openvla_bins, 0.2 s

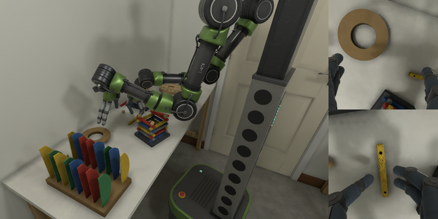R -165 20 1064, -5 87 50, 90 26 -36, 32, tips 0 -25 145, 12 25 147, -12 25 147. L -266 18 901, -22 82 54, 25 -48 84, 126, tips 0 75 145, 12 -74 146, -12 -74 147. Base. Camera 1381, 5 -87 -50

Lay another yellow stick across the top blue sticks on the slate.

128 128 128 128 128 128 49 128 131 127 128 125 127 128 125 127 128 128 128 128 128 128 255 128 128 128 128 128 128 128 128 128 128 128 128
